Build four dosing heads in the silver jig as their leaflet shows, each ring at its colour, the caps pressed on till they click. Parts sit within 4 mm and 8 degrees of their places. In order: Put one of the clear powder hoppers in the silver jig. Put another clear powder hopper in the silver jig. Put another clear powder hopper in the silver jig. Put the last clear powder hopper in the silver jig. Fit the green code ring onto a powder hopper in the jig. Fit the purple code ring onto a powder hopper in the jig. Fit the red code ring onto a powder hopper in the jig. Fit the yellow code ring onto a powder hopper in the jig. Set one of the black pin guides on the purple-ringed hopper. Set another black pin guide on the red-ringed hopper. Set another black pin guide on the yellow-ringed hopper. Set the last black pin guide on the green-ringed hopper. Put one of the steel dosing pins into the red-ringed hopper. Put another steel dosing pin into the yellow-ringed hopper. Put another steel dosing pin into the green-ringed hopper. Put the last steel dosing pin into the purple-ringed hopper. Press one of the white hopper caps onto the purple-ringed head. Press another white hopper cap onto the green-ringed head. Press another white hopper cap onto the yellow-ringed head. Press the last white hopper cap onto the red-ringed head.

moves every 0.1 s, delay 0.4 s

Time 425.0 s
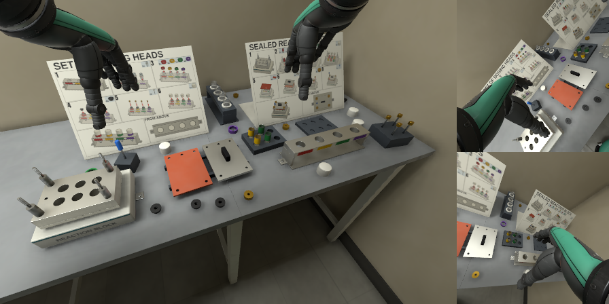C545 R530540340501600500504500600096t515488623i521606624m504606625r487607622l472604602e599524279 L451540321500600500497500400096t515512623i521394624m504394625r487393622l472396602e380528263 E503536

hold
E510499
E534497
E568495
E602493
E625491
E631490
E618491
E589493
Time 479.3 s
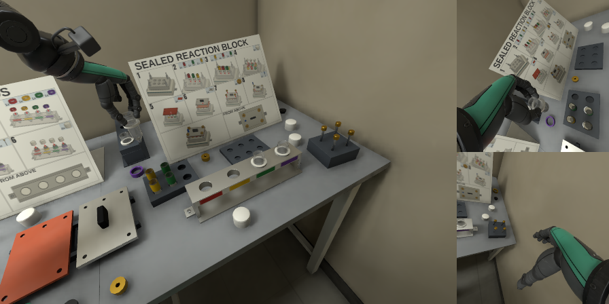C540 R579521307500600500531500595096t515488623i521606624m504606625r487607622l472604602e613520226 L436550347500600501471501404020t515472624i525438625m505437626r489457556l478458551e375531264 E524527

L554507479500508499500
L554507483499507499500
L555507486499507500500
L553508489500508500500e532504542
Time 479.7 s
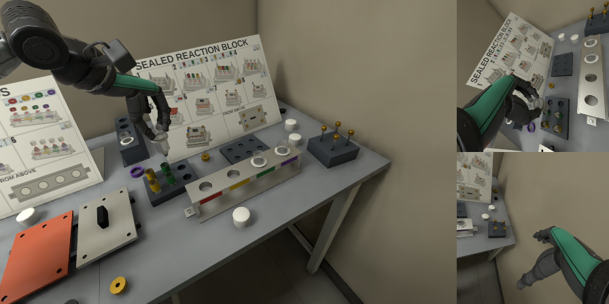C540 R579521307500600500531500595096t515488623i521606624m504606625r487607622l472604602e613520226 L456553335499600500461500408020t515472624i525438625m505437626r489457556l478458551e377531269 E524527

L547508492500508499500
L537508494500507499500
L524509496500505499500
L514508498501504500500
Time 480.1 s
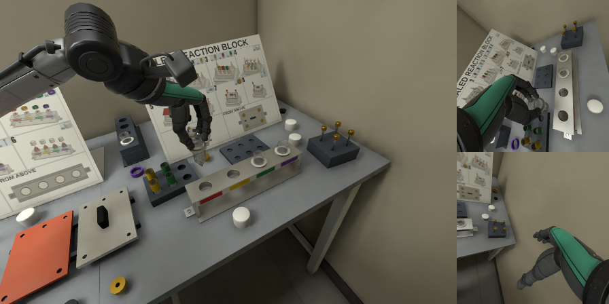C540 R579521307500600500531500595096t515488623i521606624m504606625r487607622l472604602e613520226 L478556329499600500452500412020t515472624i525438625m505437626r489457556l478458551e386533284 E524527

hold
Li497512496m501510495
hold
hold
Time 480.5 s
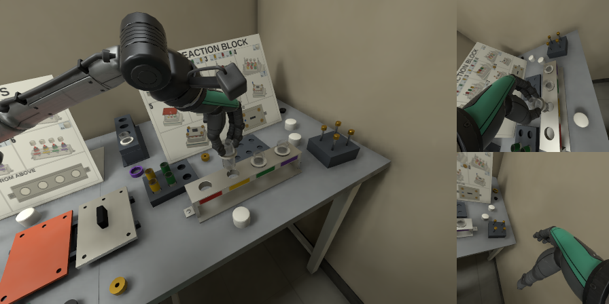C540 R579521307500600500531500595096t515488623i521606624m504606625r487607622l472604602e613520226 L491560327500600500444500417020t515472624i525438625m505437626r489457556l478458551e396535295 E524527

L500500500499500500500m500509496
L501503501496500502500
L502505502494500504500
L503506502494500505500
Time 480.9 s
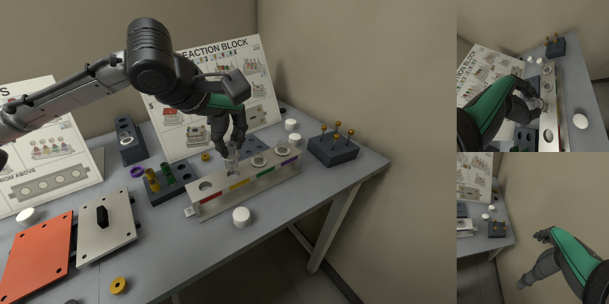C540 R579521307500600500531500595096t515488623i521606624m504606625r487607622l472604602e613520226 L492561327500600501443500418020t515472624i524438625m507437625r489457556l478458551e396535296 E524527

L503505502494500504500
L502504503494500504500
L502505503494500504500
L502505503495500504500
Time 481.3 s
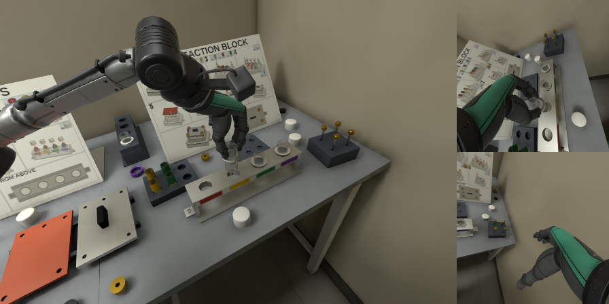C540 R579521307500600500531500595096t515488623i521606624m504606625r487607622l472604602e613520226 L492562327496600495443494418020t515472624i524438625m507437625r489457556l478458551e398535298 E524527

L501506501497500503500
L500505500
L500504500
L500503500
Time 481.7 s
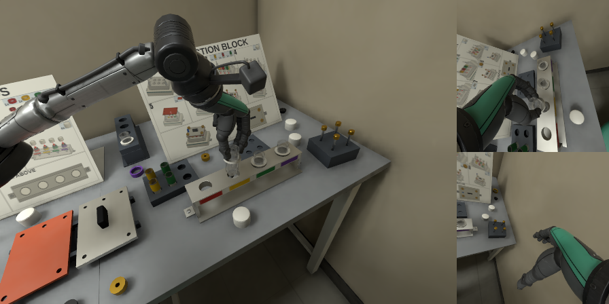C540 R579521307500600500531500595096t515488623i521606624m504606625r487607622l472604602e613520226 L493564328491599487444484419020t515472624i524438625m507437625r489457556l478458551e402536301 E524527

L500503500
L500503500
L500502500
L500502499
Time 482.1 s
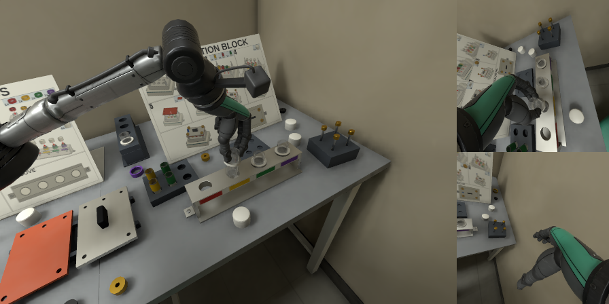C540 R579521307500600500531500595096t515488623i521606624m504606625r487607622l472604602e613520226 L493566328489598485444481419020t515472624i524438625m507437625r489457556l478458551e404537302 E524527

L499503499
hold
L500500500
hold
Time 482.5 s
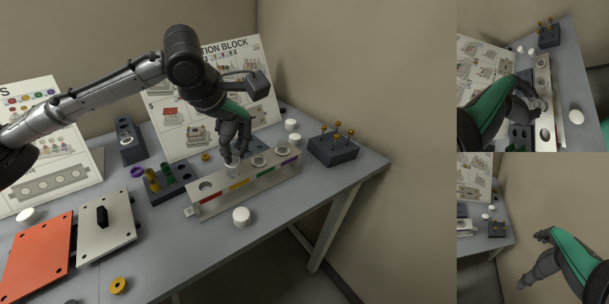C540 R579521307500600500531500595096t515488623i521606624m504606625r487607622l472604602e613520226 L493567329489598485444481419020t515472624i524438625m507437625r489457556l478458551e404537302 E524527

hold
L500500500
hold
hold
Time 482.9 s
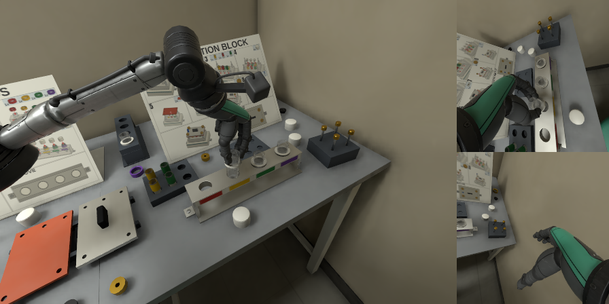C540 R579521307500600500531500595096t515488623i521606624m504606625r487607622l472604602e613520226 L493568329489598485444481419020t515472624i524438625m507437625r489457556l478458551e404537302 E524527

L501501502
L502502503
L501502501501500499500
L499502499503500498500
L497502497505500496500
L497503495506500495500
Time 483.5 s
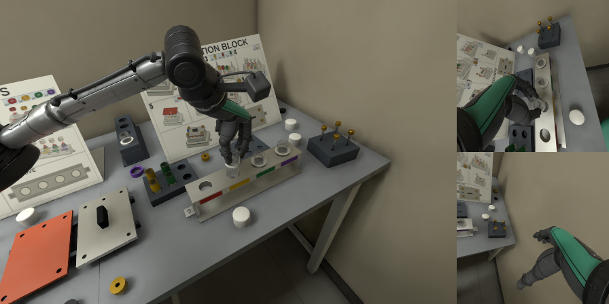C540 R579521307500600500531500595096t515488623i521606624m504606625r487607622l472604602e613520226 L493568329489598485444481419020t515472624i524438625m507437625r489457556l478458551e404537302 E524527

L497502496t502479494m499508497
L499501498502500499500
hold
hold
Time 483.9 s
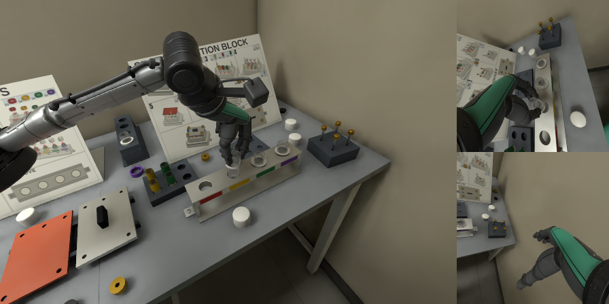C540 R579521307500600500531500595096t515488623i521606624m504606625r487607622l472604602e613520226 L493569329491599488444486419020t515472624i524438625m507437625r489457556l478458551e402538301 E524527

hold
L499500499501500499500
L498501497504499497500
L497503496506499496500
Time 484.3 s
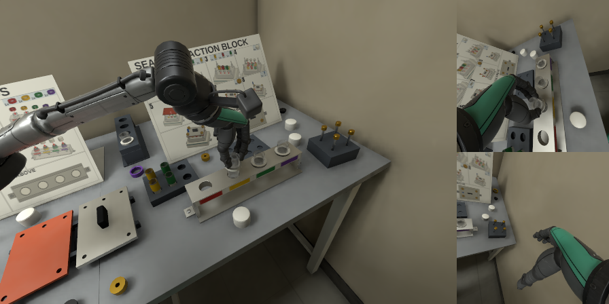C540 R579521307500600500531500595096t515488623i521606624m504606625r487607622l472604602e613520226 L493570328494600492443490418020t515472624i524438625m507437625r489457556l478458551e400538299 E524527

L497504496505500496500
L497505497504500497500
L498506498502500498500
L500506499
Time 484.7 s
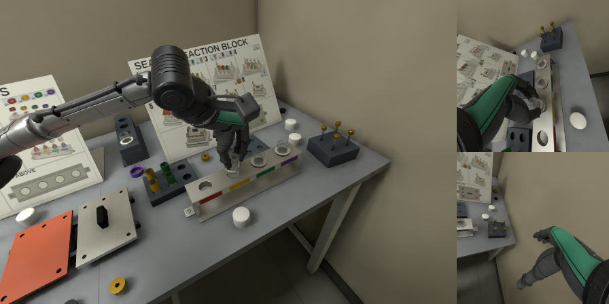C540 R579521307500600500531500595096t515488623i521606624m504606625r487607622l472604602e613520226 L493570328496600496444494417020t515472624i524438625m507437625r489457556l478458551e398538298 E524527

L500506500
L500506500
L500505499
L500504499
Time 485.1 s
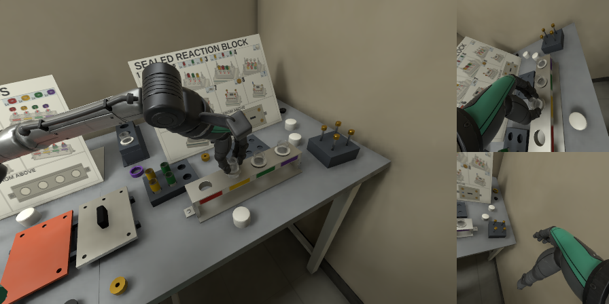C540 R579521307500600500531500595096t515488623i521606624m504606625r487607622l472604602e613520226 L492572327500600501444501417020t515472624i524438625m507437625r489457556l478458551e395538294 E524527

L500503500
L500503500
L500502500
L500503499
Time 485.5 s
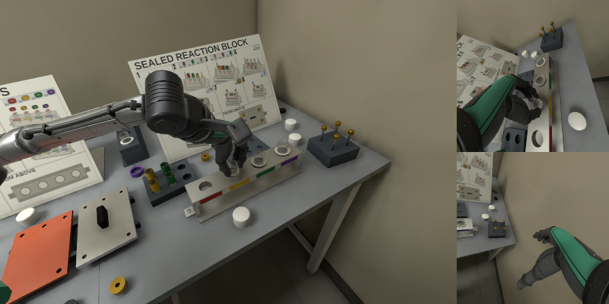C540 R579521307500600500531500595096t515488623i521606624m504606625r487607622l472604602e613520226 L492575327500600500444500417020t515472624i524438625m507437625r489457556l478458551e394539294 E524527

hold
hold
L500500500500500500500
hold
hold
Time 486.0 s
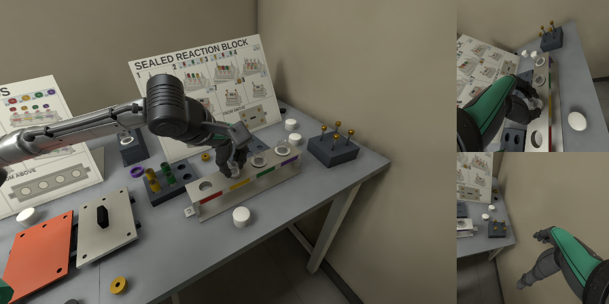C540 R579521307500600500531500595096t515488623i521606624m504606625r487607622l472604602e613520226 L492575327500600501444501417020t515472624i524438625m507437625r489457556l478458551e394539294 E524527

hold
L500500500
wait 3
Lt502481494i498511496m500508497
L500501500t501491498i499505499m500503499
L500503499t500501500i500499500m500499500
Lt500501500
L500503499t500501500i500498500m500498500
Lt500502500i500498500m500498500
Lt500504500i500496500m500496500
Lt500507500i500492500m500491500r500501502l501502502
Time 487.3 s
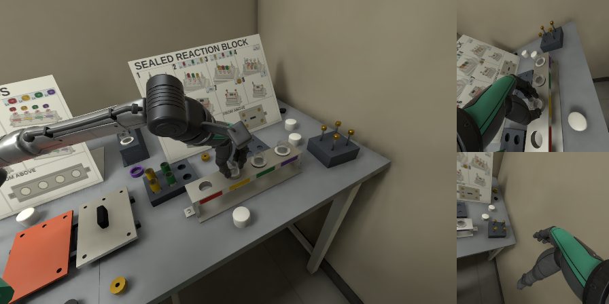C540 R579521307500600500531500595096t515488623i521606624m504606625r487607622l472604602e613520226 L492576327500600501444501417023t515473625i524436626m507436625r489457556l478458551e394539294 E524527

Lt500504500m500491500r500502506l500501503
Lm500495500r500501504l501502505
Lm499500500r500500503l500501504
Lm500502500r500500502l500500502
